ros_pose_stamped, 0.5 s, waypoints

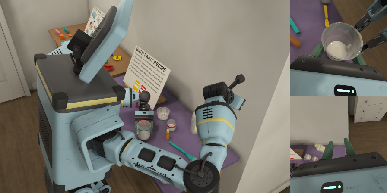R 559 -309 486, 80 16 -58, 20 -98 1, 35. L 357 100 50, -40 -68 -61, -86 50 0, 76. Base. Camera -165 -832 1127, 39 69 -61, 87 -49 0
right_pose: {position: {x: 0.5585, y: -0.3086, z: 0.4859}, orientation: {x: -0.883, y: -0.093, z: -0.459, w: 0.045}}
right_gripper: {position: 0.0345}
left_pose: {position: {x: 0.3574, y: 0.0997, z: 0.0501}, orientation: {x: 0.448, y: -0.777, z: 0.219, w: 0.383}}
left_gripper: {position: 0.0759}
base: {forward: 0.0000, left: 0.0000, turn_left: 0.000}

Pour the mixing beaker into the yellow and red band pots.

right_pose: {position: {x: 0.5583, y: -0.3087, z: 0.4859}, orientation: {x: -0.883, y: -0.093, z: -0.458, w: 0.045}}
left_pose: {position: {x: 0.3576, y: 0.0993, z: 0.0351}, orientation: {x: 0.449, y: -0.778, z: 0.219, w: 0.381}}
left_gripper: {position: 0.0735}
base: {forward: -0.0001, left: 0.0002, turn_left: 0.000}
